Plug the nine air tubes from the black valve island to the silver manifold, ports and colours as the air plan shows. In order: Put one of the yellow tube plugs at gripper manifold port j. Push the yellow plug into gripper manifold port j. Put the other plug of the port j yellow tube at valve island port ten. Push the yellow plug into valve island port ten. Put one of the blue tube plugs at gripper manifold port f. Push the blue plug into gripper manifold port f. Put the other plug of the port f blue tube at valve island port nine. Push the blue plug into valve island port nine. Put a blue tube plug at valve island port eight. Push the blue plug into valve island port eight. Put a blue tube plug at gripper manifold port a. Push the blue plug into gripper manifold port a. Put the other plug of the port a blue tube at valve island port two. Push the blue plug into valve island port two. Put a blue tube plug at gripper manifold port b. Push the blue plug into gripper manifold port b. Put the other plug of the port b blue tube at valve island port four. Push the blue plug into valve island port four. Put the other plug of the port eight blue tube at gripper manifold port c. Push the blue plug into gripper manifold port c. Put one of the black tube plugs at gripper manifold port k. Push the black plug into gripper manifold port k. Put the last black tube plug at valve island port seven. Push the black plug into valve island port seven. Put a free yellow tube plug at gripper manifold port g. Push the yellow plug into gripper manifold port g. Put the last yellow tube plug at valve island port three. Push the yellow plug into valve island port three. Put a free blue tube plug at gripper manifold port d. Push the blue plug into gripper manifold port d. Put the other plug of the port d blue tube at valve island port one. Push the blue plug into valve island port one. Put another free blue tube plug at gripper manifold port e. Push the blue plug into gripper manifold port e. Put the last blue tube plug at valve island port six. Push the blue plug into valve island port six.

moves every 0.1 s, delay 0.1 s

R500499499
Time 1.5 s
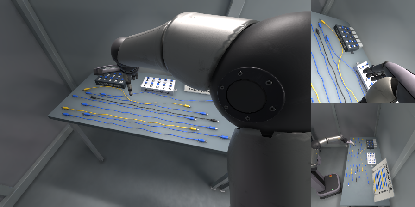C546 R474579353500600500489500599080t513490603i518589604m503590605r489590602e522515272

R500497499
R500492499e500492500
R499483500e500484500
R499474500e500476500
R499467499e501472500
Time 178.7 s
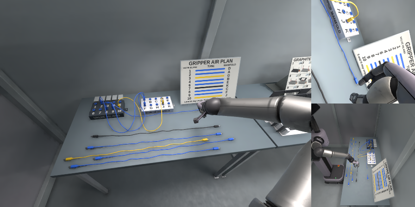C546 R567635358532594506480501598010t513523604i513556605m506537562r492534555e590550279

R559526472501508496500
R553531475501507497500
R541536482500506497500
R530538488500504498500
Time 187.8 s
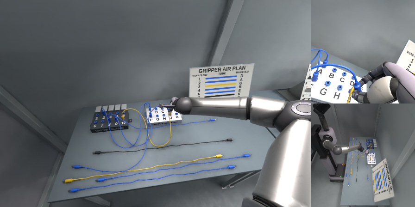C546 R516628366469594514522493597002t512529604i513551605m506537555r492535549e579558294

R470502545503505524500t502510497i502489497m500501498r500501499e480527519
R472506542503505523500t502511497i502489496
R476515538503505521500
R480524533503505518500t501511496i501489496
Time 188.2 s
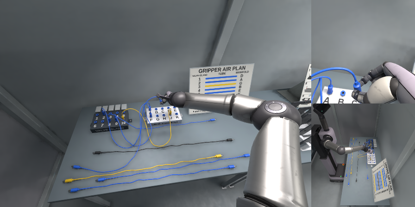C546 R505629382446582519529497596002t513529604i514550605m506538553r492536547e570567301

R486531525502504514500t501512496
R491535518502503510500
R495534511
R498529506501501504500
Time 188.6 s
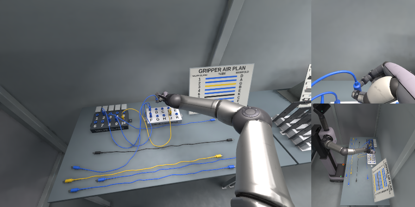C546 R501636389436573522533500595002t512529604i513551605m506538553r492536547e566575304

R498519503t501509497i501491497
R499510501t501505498i501495498
Rt501504499i501496499m500499501
Rm500499502r500499501
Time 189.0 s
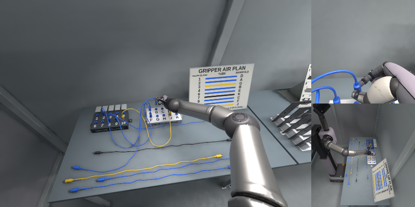C546 R500644391434571523533500594003t512529604i513551605m506538553r492536547e563582305

hold
hold
hold
hold
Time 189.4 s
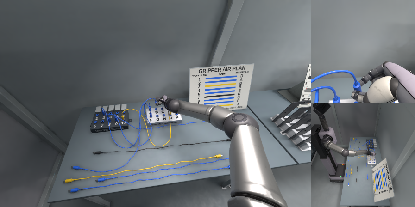C546 R500644391433571524533500594003t512529604i513551605m506537554r492535548e563582305

hold
R499499498
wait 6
R499503499502500505500
R499506498503500510500
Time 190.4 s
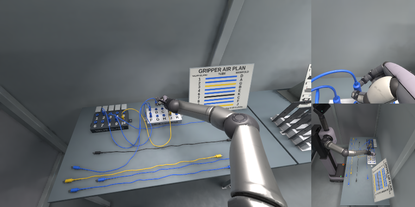C546 R500644391433571524533500594003t512529604i513551605m506537554r492535548e564583304

R500510498504500514500
R500511498505500515500
R501511498504500512500
R501510498
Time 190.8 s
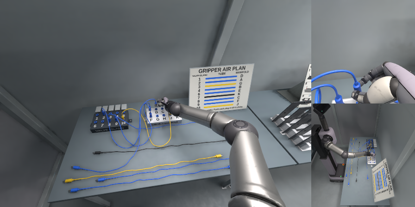C546 R500646391426562526533501594003t513529604i513551605m506537554r492535548e566591302

hold
R499504499
hold
Ri500494498m500500501r500500501
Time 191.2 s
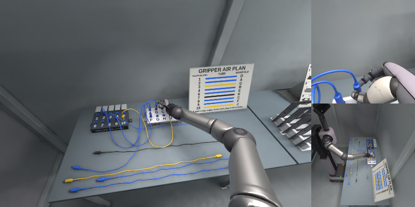C546 R500648391422557527533501594003t513529604i513551605m506537554r492535548e567597300

Rt501507498i500493498
Rt501508498i501492498m500500499r500500499
Ri501493498
R499499500t501505499i501495499r500500499
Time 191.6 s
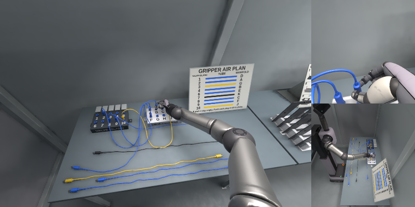C546 R500649391422557527533501594002t513529604i513551605m506537554r492535548e566597300

Rm499500500
R500500500m499500501r500500501
R500501500
R500502500
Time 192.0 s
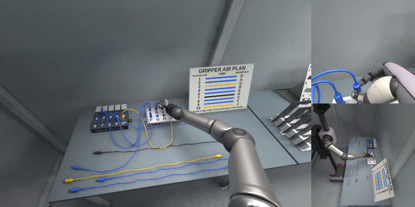C546 R500649391422557527533501594003t513529604i513551605m505537554r492535548e566597300

R499502499
R499503499
R499504499t501507498i501493498
R499505500t501508497i501492497m500500499r500500499
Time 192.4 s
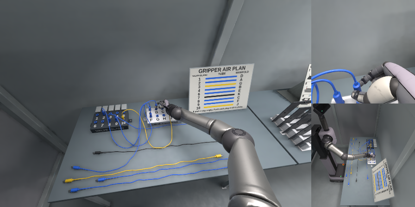C546 R500650391422557527533501594003t513529604i513551605m505537555r492535549e566598300

R499506500t501509497i501490497
Rt501510496i501490496m500501499r500501499
Rt501512496i502489496
R500503499m500501499
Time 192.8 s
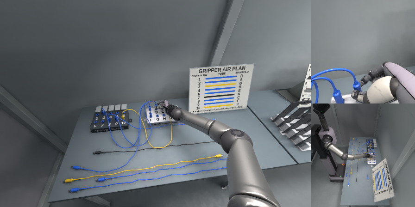C546 R500651391422557527534501594002t513529604i513551605m505537554r492536548e565599300

Rr500500499
hold
hold
Rt501517494i502483493
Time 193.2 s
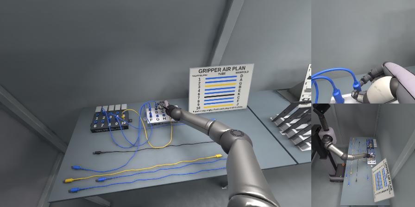C546 R500651391422557527534501594002t514529604i514551605m505538553r492536547e565599300

Rt501520492i503480491
R500503499
R500505499t501520492
R500507499i504480491
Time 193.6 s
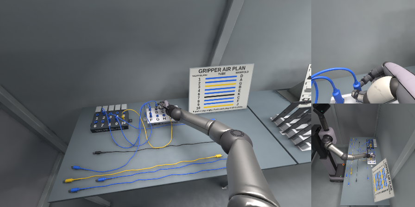C546 R500651391422556527534501594002t513530604i513550605m505538553r492536547e565599300

R500508499
hold
hold
hold
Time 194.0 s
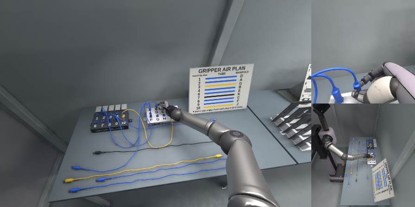C546 R500652391422557527534501594002t513530604i513550605m505538553r492536547e565600300

R500502500t501515494i503485494
R499500500499500499500t500505498i501495498
R498497500497500494500t500499500i500501500
R497495500495499488500t500498500i499502500
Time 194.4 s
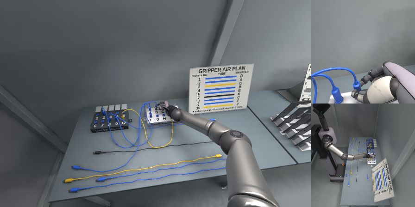C546 R501652391423557527534501594003t514529604i514551605m505538553r492536547e565599301

R496492501494499482500t500498500i499502500
R497490501493499479500e481452518
R498489501493500477500e474450517
R499490500493500477500i500499500
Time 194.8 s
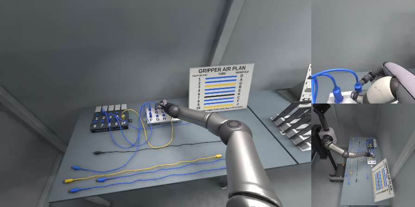C546 R499651391431569523533501594006t513527604i513553605m505538553r492536547e561589304

R499490500493500477500
R498490501493500477500t500498500i500499500m500500502r500499502
R498489501492501477500i500501500
R497489501492501478500t500499500i500501500
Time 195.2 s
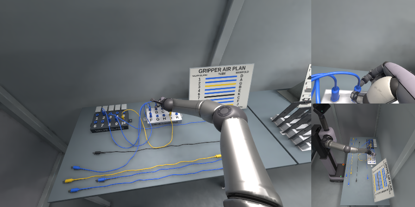C546 R500649391452586517533500594007t513526604i513553605m505538553r492536547e550573309

R497492500494500483500m500499501
Rm500500502r500499503
Rt500499500m500498504r500499504
Ri500501500m500500503r500499505
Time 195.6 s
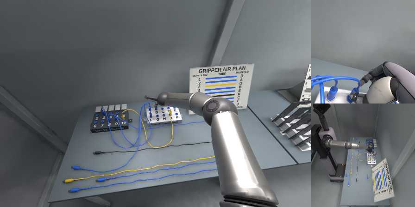C546 R500647392467594512533500594008t513525604i513554605m505537555r492535549e545571309

Rm500500502r500500504
Rm500500502r500500503
Rt499503500i500497500m500500505r500500502
R499499498t499504500
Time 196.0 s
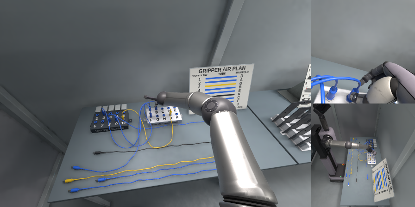C546 R500647392468594511533500594009t513524604i513555605m505537558r492534554e544570309

R498499498i500496500m500500503
Rt500503500i500496500
R499500498t500503500i500496500
R499501498
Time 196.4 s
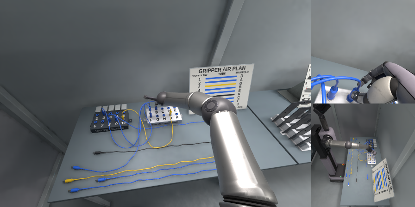C546 R500647392468594511533500594003t512528604i513551605m505537562r492534555e544570309

R499504498i500497499
R499509499i500499500
R499514499t500502499i500497499
R499517499t501506498i501495498m500500498r500500498
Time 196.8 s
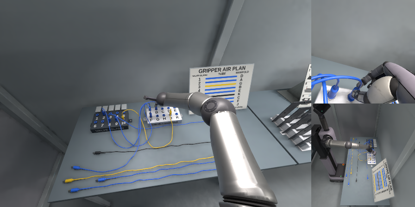C546 R500648392468594512533500594000t513530604i513548605m505537562r492534555e544571310

R499518499t500506498m500500497
R498518499i501495499r500500497
Rt499505499m500500497
R499513499
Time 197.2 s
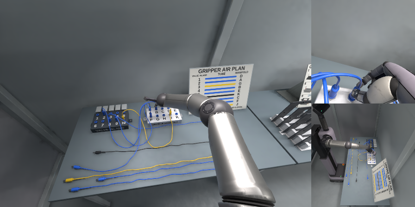C546 R499649393467594513533499594000t514530604i514547604m505537560r492534553e543573311

R499509499m500500498r500501498
R498505499
R498505499
hold
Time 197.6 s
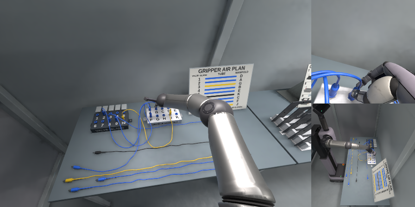C546 R500650392468594512533499594000t514530604i514547605m505537558r492535551e543573310

hold
R498503499t500504499i500496499
R498499499t500501500i500499500
R500489498t500499500i500501500
R503476497t500498500i500502500
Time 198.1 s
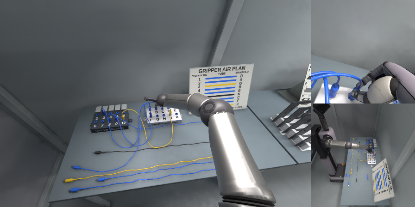C546 R500649392468594512533499594000t514529604i514547605m505537558r492535551e543572310

R506459496500499502500t500496500i500503500
R508446491501498504500t500495500i500506500m500500501r500500501
R501448476502497507500i499506500m500500502r500499503
R491457460502496509500t499497500i499505500m500499503
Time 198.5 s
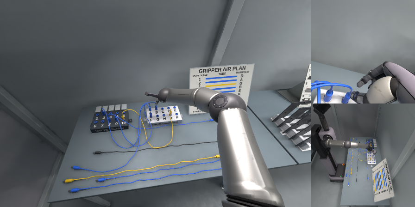C546 R502638390466593512532500595006t513525604i514551605m505537558r492535551e547565308

R480472444502496510500r500499503e534472484
R473484435502496510500m500500502r500500502e532483485
R470491432502496509500e529493488
R469494434502496509500m500501501r500500501
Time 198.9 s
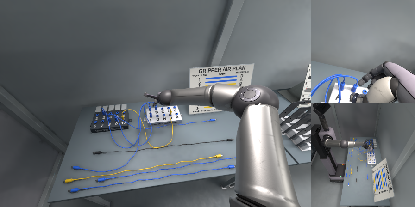C546 R496629375457589512529501596009t513523604i513555605m505536561r492534555e558555304

R472496440502496508500m500500501
R475497448502497507500m500500501
R483498464
R490499479
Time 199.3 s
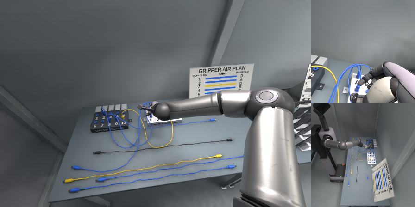C546 R487628356449585513525501597010t513523604i513555605m505536562r492534555e564555301

R495499491500499501500
hold
hold
hold
hold
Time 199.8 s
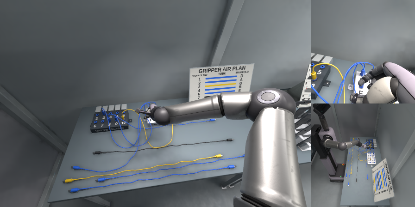C546 R486628354448584512524501597010t513523604i513555605m505536562r492534555e565555301

B498507500
B496519501
B493534501
B491546501
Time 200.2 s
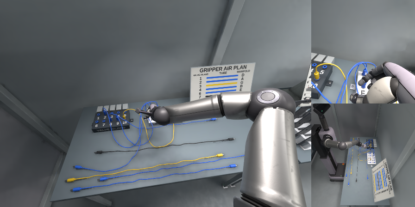C546 R485628353447584512524501597010t513523604i513555605m505536562r492534555e564555301

B488555501
B487561501
B486563501
B487562501
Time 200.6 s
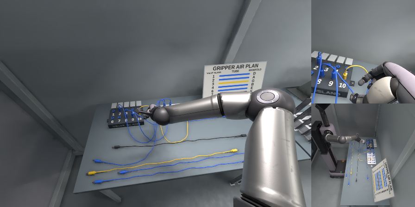C546 R486628354448584512524501597010t513523604i513555605m505536562r492534555e568555302

B488557502
B490549502
B492538501
B495525500
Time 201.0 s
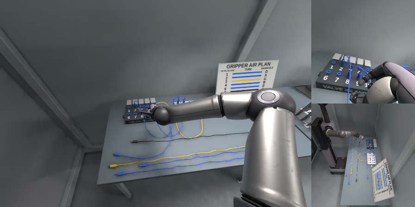C546 R487628354448585512524501597010t513523604i513555605m505536562r492534555e566555302

B498511500
hold
hold
hold
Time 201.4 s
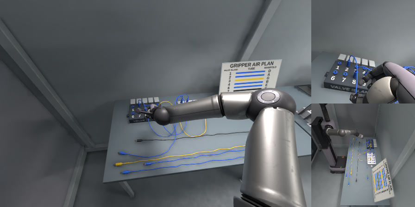C546 R486628354448584512524501597010t513523604i513555605m505536562r492534555e565555301

hold
hold
R493506486501499502500
R487513472501498504500
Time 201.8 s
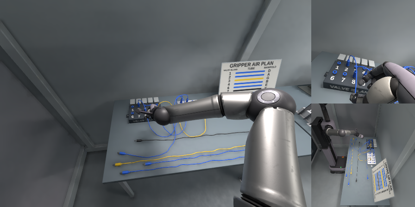C546 R486628353448584512524501597010t513523604i513555605m505536562r492534555e565556301

R480522456502497507500
R474526446502497508500
R470530439503496510500
R469531437503496510500e490545511
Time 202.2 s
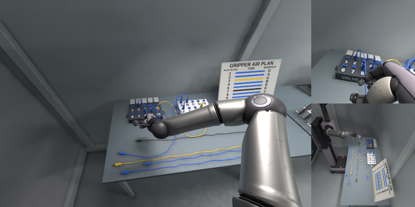C546 R479635339441580512521501598010t513523604i513555605m505536562r492534555e564563304

R469534439503496511500e484550511
R469535445502496510500
R471538458502497509500
R473539472
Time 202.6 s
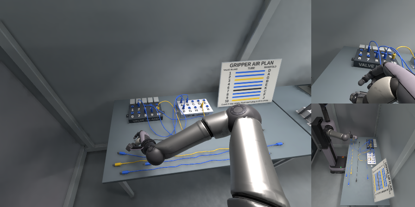C546 R471644324434574512517500598010t513523604i513555605m505536562r492534555e561574306

R478537485
R483531494500499502500
R489521498
hold
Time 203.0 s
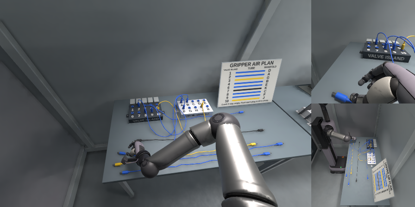C546 R465655319431571512516500599010t513523604i513555605m505536562r492534555e553585308

hold
R499501499
hold
hold
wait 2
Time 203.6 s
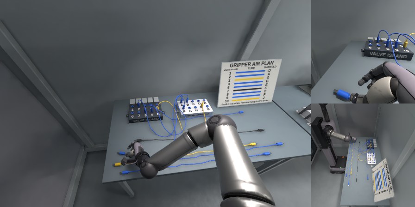C546 R464657319430571511516500599010t513523604i513555605m505536562r492534555e551588308

R500500500
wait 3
R486505502
R474511504500499500500
R471517504
R478520503501498500500e481518498
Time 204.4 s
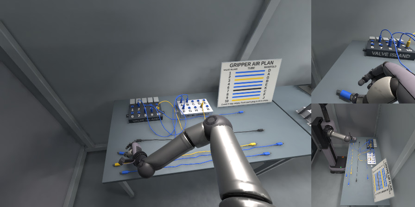C546 R459660320430571510515500599010t513523604i513555605m505536562r492534555e546590308

R487520501501498500500
R493518500
R496514500
R498510500500499500500
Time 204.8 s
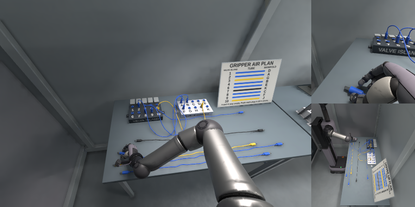C546 R455665320430571510513499599010t513523604i513555605m505536562r492534555e543594307

R498507500
hold
hold
hold
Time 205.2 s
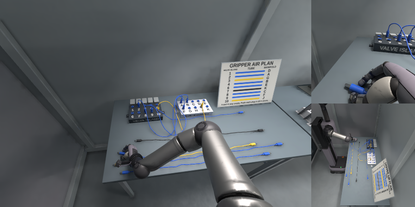C546 R455667321430571509513500599010t514523604i513555605m505536562r492534555e542596307

hold
R499501499t499504500i500496500
R499500499
hold
Rt499504500i500495500
hold
